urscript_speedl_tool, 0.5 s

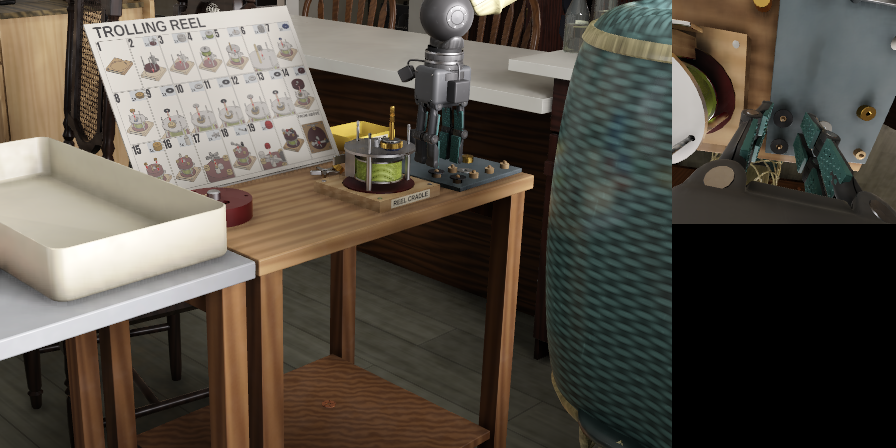R 178 422 1602, -1 100 1, 81 0 58, 40. Camera 473, 0 33 95, 100 -1 0

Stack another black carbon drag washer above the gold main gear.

speedl(in_tool([0.006, -0.003, 0.034, 0.00, -0.02, 0.00]), a=5)
rq_move(178)
